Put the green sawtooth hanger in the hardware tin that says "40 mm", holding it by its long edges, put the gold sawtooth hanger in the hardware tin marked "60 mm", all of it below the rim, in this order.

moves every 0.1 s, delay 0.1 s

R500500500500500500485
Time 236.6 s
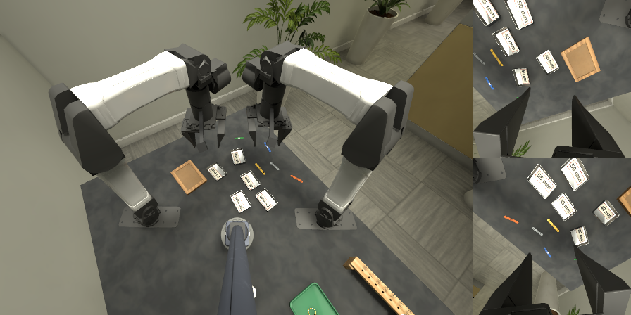C558 R521616333499600500400499502075 L472616332500600500400500501075

R506500500 L503503504500504500500
R516500500500500500460 L508509511501511500487
R529500499500500500464 L514516521502521499500
R540500499 L519522528503529499485
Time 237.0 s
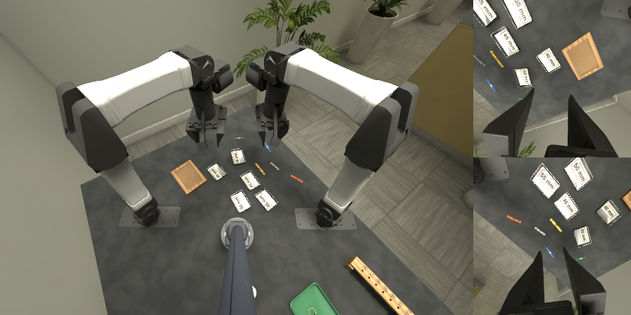C558 R524616333500600500400500502027 L473618334500600500401500510062

R540500499 L522526533503534499500
R533500500 L524527534503535498486
R521500500 L524527535503536498500
L524527535502536498491
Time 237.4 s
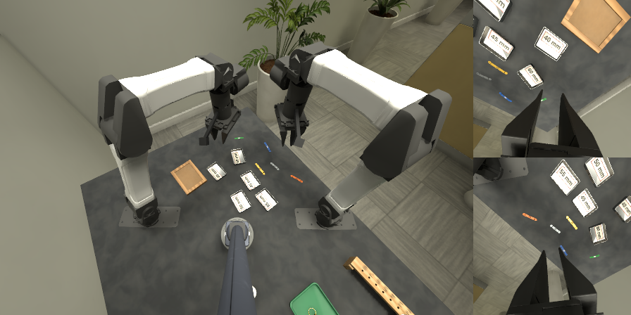C558 R539616332500600500400500502024 L483628348504600504417501556033

R503500500 L525527535502536497500
L525528534502535497500
L524528533501535497500
L523528533501535497500
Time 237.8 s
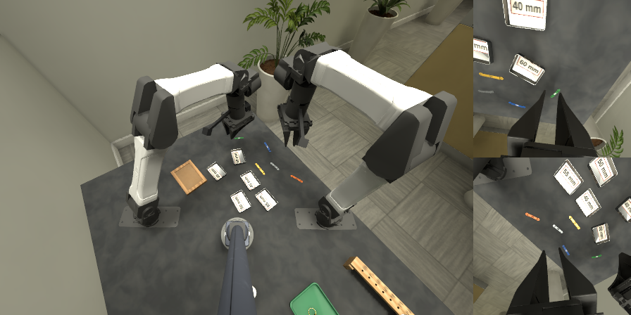C558 R540616332500600500400500503024 L491637359508600503446501584024

L521524529501532496500
L516519523500525497500
L511513514500515498500
L505507507500507499500
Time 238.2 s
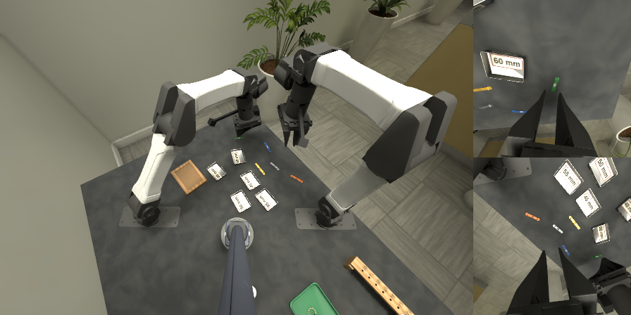C558 R540616332500600500400500503024 L498645369513599500481502598024

hold
hold
L501502501
L502509501
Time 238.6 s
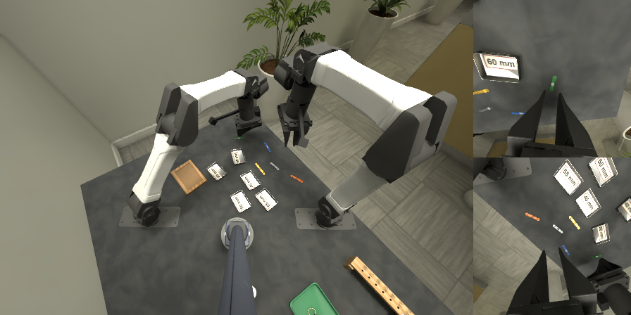C558 R540616332500600500400500503024 L498646370513599500484502599024

L503516502499501500500
L502519502
L502518501499501499500
L501514501
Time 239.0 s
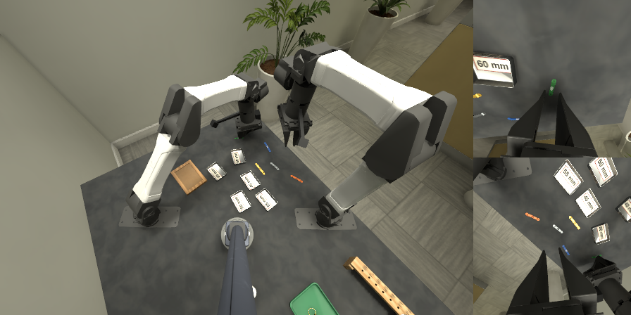C558 R540616332500600500400500503024 L499652371513599499485503599024

L501512501
hold
L501505500500501500476
hold
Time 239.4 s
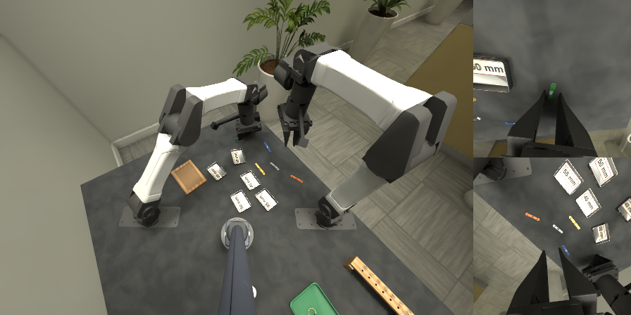C558 R540616332500600500400500503024 L499654371513599499486503599014

hold
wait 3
L500496500
L500488499
L497480492500505500500
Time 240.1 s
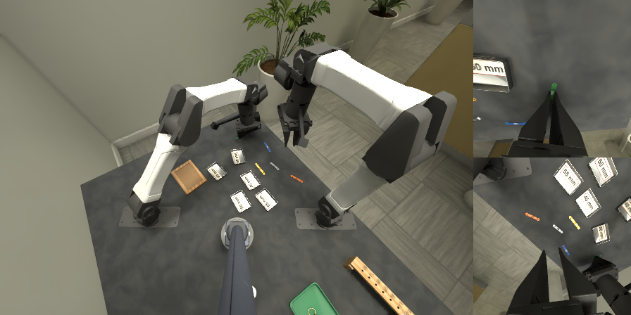C558 R540616332500600500400500503024 L499653371513599499486503599007

L492476484500511500500
L485477471500518500500
L479483460500522499500
L475489454500524499500
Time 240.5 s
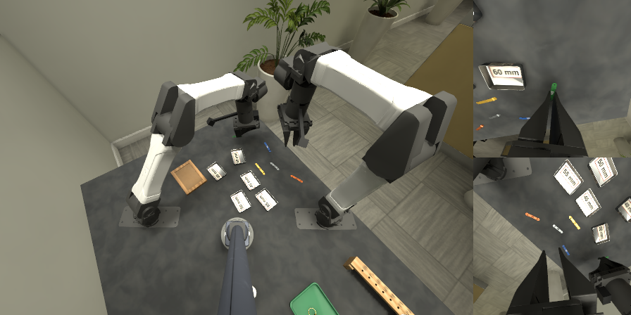C558 R540616332500600500400500503024 L497646365513599497498503600007

L474493452500525500500
L473496451499525500500
L473499450499525500500
L474503450499525499500
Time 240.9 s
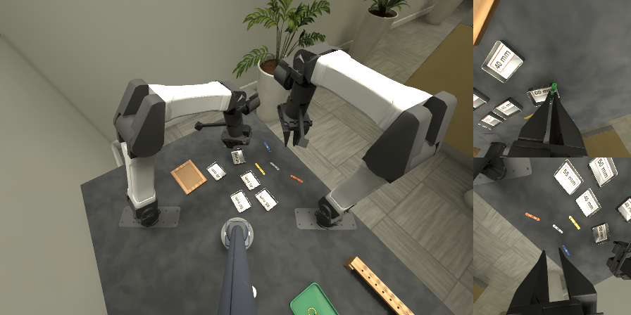C558 R539616332500600500400500503024 L486643345512599492534503594007

L475507452500524499500
L480509461500520500500
L486508473500514500500
L492506485500508500500
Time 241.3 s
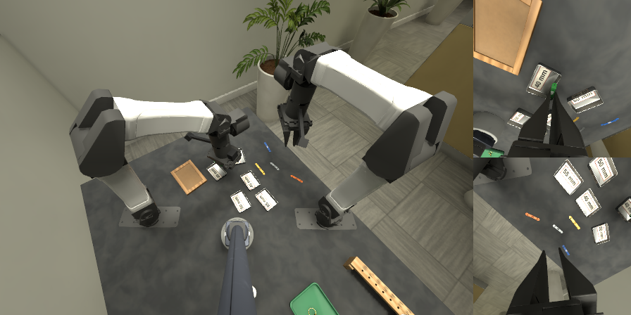C558 R540616332500600500400500503024 L478645330510599489557503582007

hold
hold
hold
L502505500500501499500
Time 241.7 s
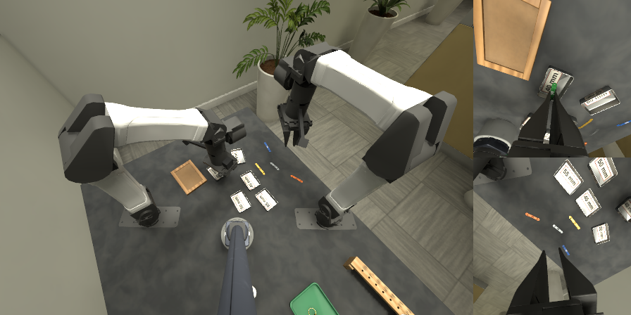C558 R540616332500600500400500503024 L476646326509599488562504578007

L504510500
L503516500500501499500
L502519500
L501517500
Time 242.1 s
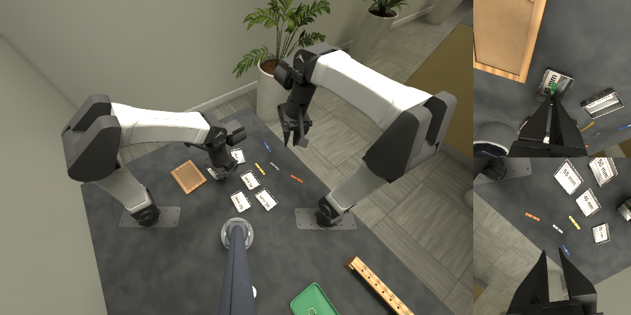C558 R540616332500600500400500503024 L477650326510599488563503577007

L501512501
hold
hold
L500500500500500500500
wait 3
L500500500500500500510
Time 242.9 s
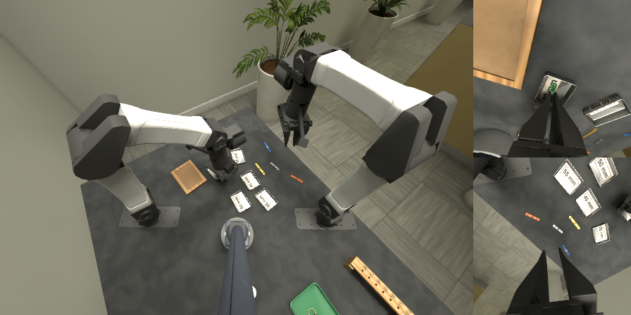C558 R540616332500600500400500503024 L477654327510599488563503578007

L500500500500500500508
hold
hold
hold
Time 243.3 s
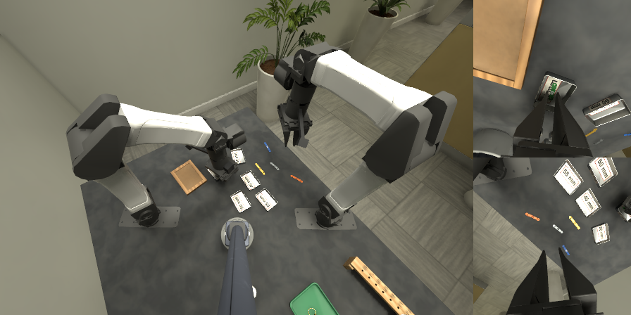C558 R540616332500600500400500503024 L477654327510599488563503578015

hold
R494508501501496500500 L500493500
R487517502503491500500 L500484499500501500519
R480527503504486501500 L498474495
R475534504505483501500 L495467489501500501540
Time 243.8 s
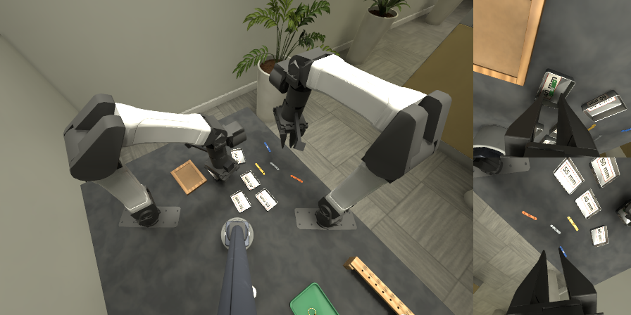C558 R535621333499600503400499493024 L477649326510599488564503577034

R472538503505481501500 L490464479502500502540
R471539502505480501500 L486464472503500503519
R472540502505480502500 L485471473
R473539502505481502500 L488480479502499502500
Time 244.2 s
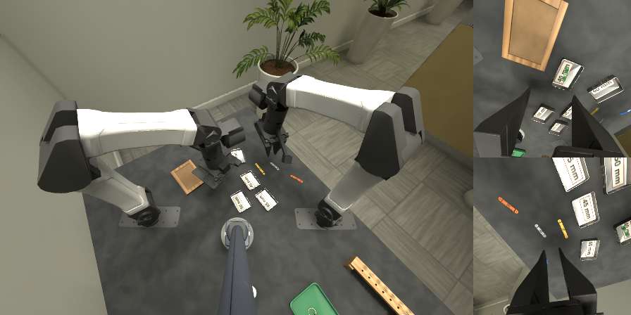C558 R524636334496600509405499468024 L472636317507599491564502577075

R478533502504484502500 L493489488
R485524501503488501500 L497495495
R492514500
R497506500500497500500
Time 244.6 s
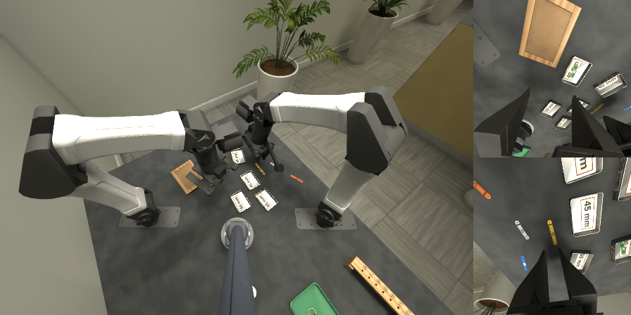C558 R518645334492599512411499453024 L471633314506599492563502577075

hold
hold
R501509496501499500500
R502518492
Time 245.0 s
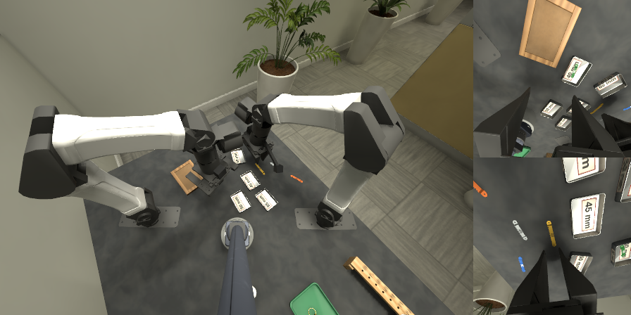C558 R518646334492599512412499452024 L471633314506599492563502577075

R502520492
R501518495501500501500
R501514498
R501511500
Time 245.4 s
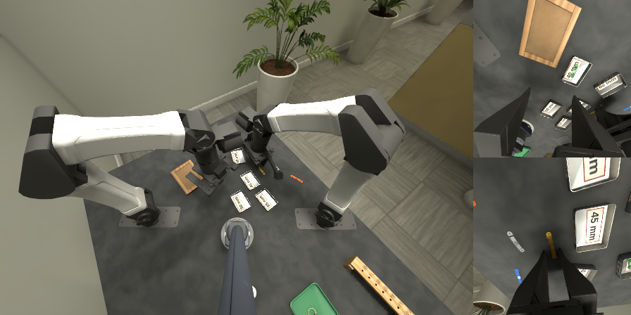C558 R519653332491599513413498452024 L471633314506599492563502577075

R500506500
R500505500501500500476
hold
hold
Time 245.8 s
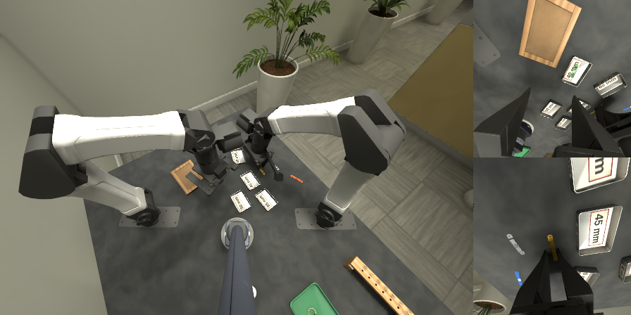C558 R519654332491599514413499452008 L471633314506599492563502577075

R499505500499500500500
hold
hold
R498497500
R497488500
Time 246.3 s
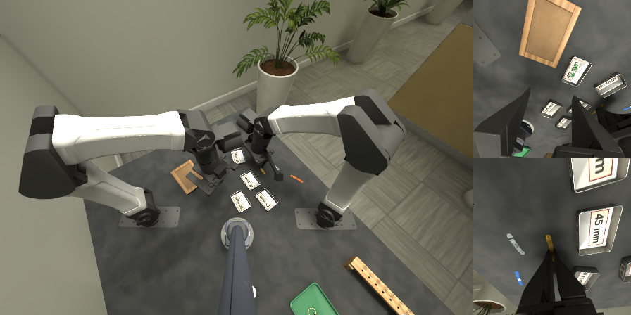C558 R519654332492599513413499452007 L471633314506599492563502577075

R493478503500499500500
R487472507500497500500
R477474514500495501500
R468482519500494500500
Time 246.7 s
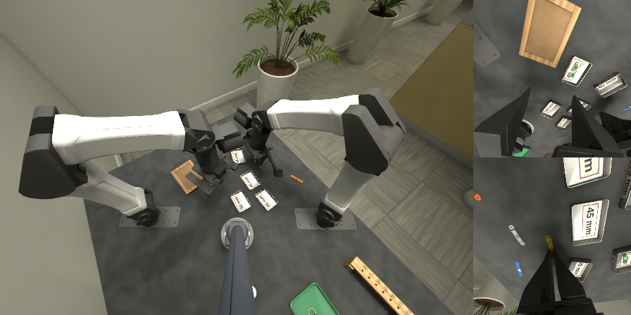C558 R517647333492599513413499450007 L471633314506599492563502577075

R461492524500493500500
R459501524499493500500
R468508519499494500500
R478511513500496499500
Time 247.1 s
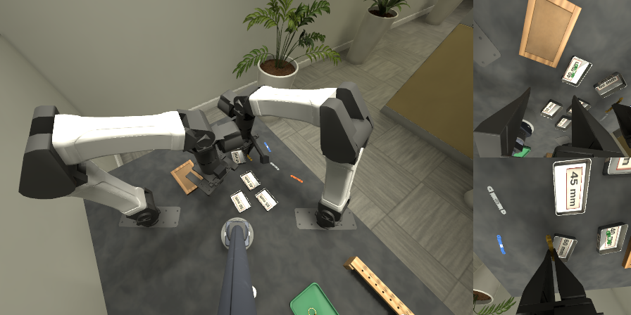C558 R503643341490599512418499443007 L471633314506599492563502577075

R489508506
R495504502
R499501500499499500500
hold
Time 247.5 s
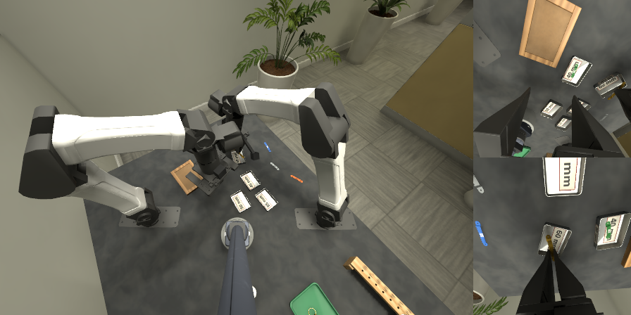C558 R497646345490599512420499440007 L471633314506599492563502577075

hold
R499505499500500500500
R498510498
R499516498
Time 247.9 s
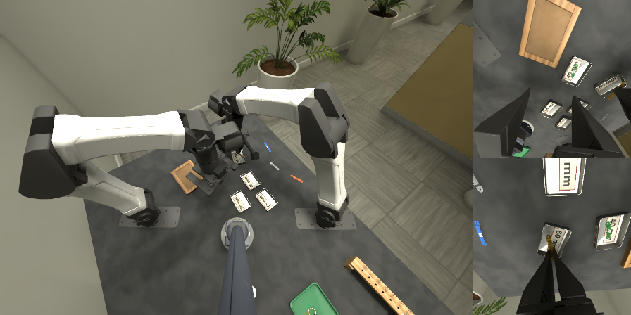C558 R497647345490599512420499440007 L471633314506599492563502577075

R499519499
R499516500
R499511500
hold
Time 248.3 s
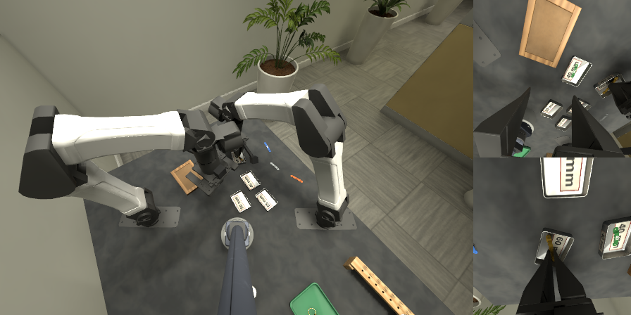C558 R497652345490599512420499440007 L471633314506599492563502577075

hold
hold
R500502499501500500510
R500502499501500500508
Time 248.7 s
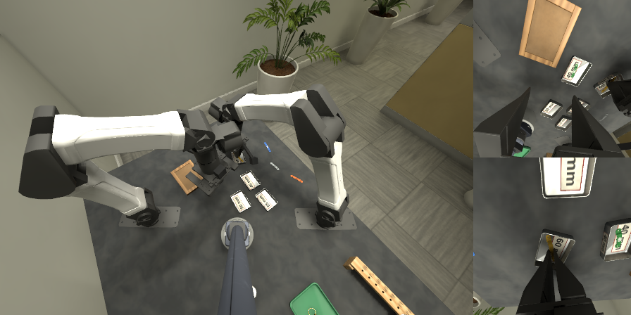C558 R496653345490599512420499440009 L471633314506599492563502577075

hold
hold
R501498500
R501491500
R501481502499500500516
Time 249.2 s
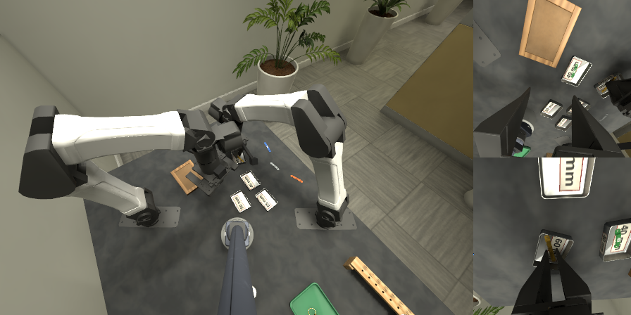C558 R496653344489599513420499440015 L471633314506599492563502577075

R500471505
R499463508499500499540
R500459512499500498540
R501460513499500499522
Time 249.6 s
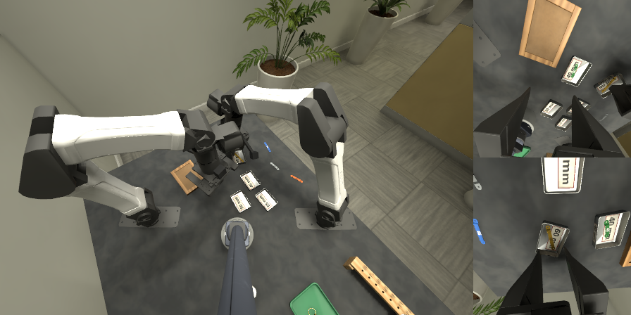C558 R496644346490599512420499440053 L471633314506599492563502577075

R502468511499500499500
R501479507
hold
R500497501
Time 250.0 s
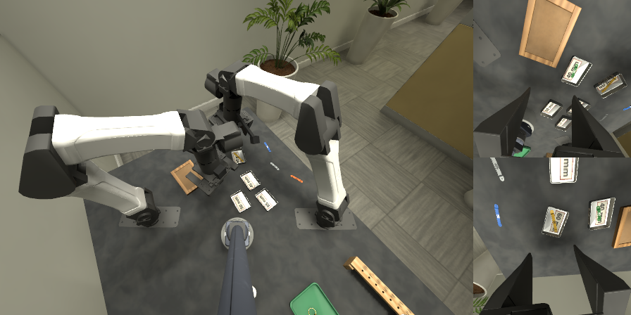C558 R497631351491599511420499440075 L471633314506599492563502577075

hold
hold
hold
hold
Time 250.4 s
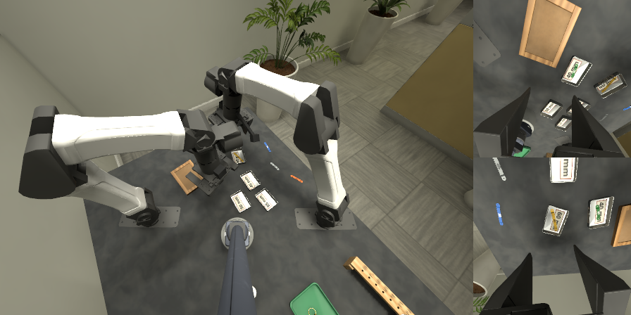C558 R497630351491599511420499440075 L471633314506599492563502577075

hold
hold
hold
hold
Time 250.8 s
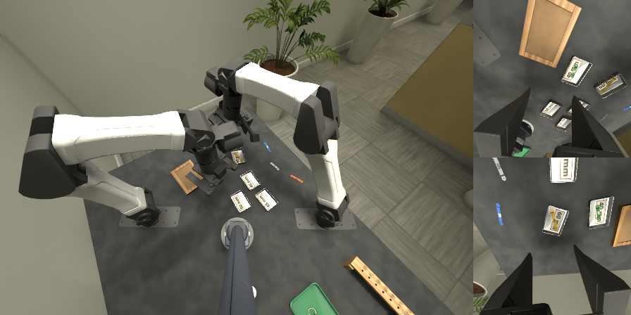C558 R497630351491599511420499440075 L471633314506599492563502577075

done
